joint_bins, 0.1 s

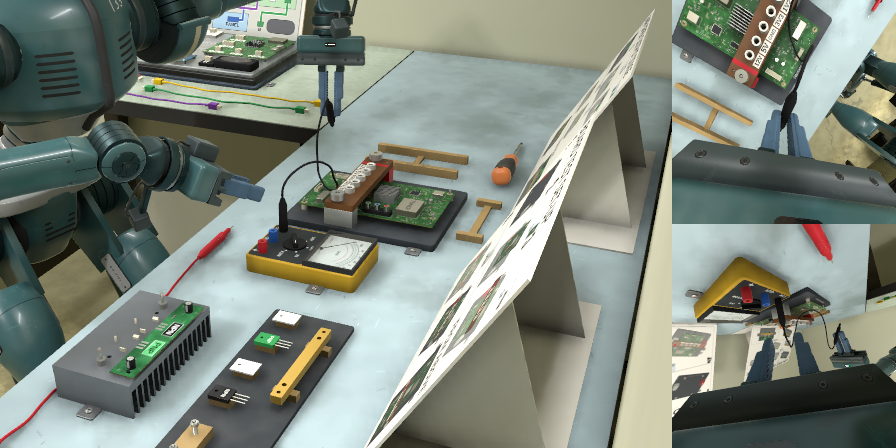R joints 78 49 -86 118 -90 28 -11, 435 2 912, 23 85 -48, -97 26 1, 28. L joints 117 87 -105 129 102 -84 166, 346 308 923, 14 -21 -97, -84 -54 -1, 11. Torso joints 291. Base. Camera 1192 -788 1413, -54 71 -46, 80 61 0

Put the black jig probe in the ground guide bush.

128 128 128 128 128 128 128 65 124 126 129 127 129 152 133 0 128 128 128 128
